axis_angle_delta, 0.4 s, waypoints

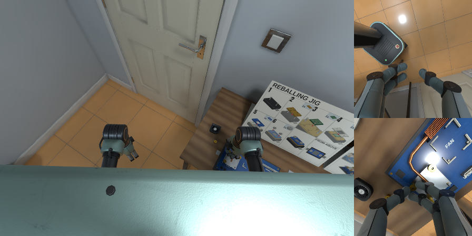R 331 -257 52, 0 0 -100, -97 -25 0, 2, tips 0 -14 146, 12 13 146, -12 -2 141. L 307 231 82, -3 3 -100, 77 64 -1, 24, tips 0 21 145, 12 -20 147, -12 -20 146. Base. Camera 114 1 872, 43 1 -90, 3 -100 0

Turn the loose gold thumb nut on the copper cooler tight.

right position: 0.0 -0.1 0.5; rotation: 0.00 0.00 1.00 31.9; gripper: 1.8; thumb: 0.0 -0.4 -0.1; index: 0.0 0.5 0.0; middle: 0.0 1.8 0.5
left position: 0.0 0.0 0.0; gripper: 2.4; thumb: 0.0 0.0 0.0; index: 0.0 0.0 0.0; middle: 0.0 0.0 0.0
